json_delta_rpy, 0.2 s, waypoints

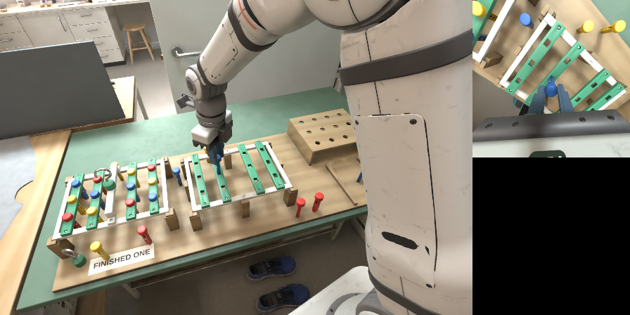R 551 49 168, 1 -1 -100, 52 -85 1, 21. Base. Camera 104 221 632, 63 -33 -70, -49 -87 -3

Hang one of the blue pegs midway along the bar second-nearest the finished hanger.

{"arm": {"position": {"x": 0.2, "y": -0.1, "z": -2.8}, "rotation": {"roll": 0.1, "pitch": 0.1, "yaw": 0.0}, "grip": 0.15}, "base": {"forward": 0.1, "left": 0.0, "turn_left": 0.0}}
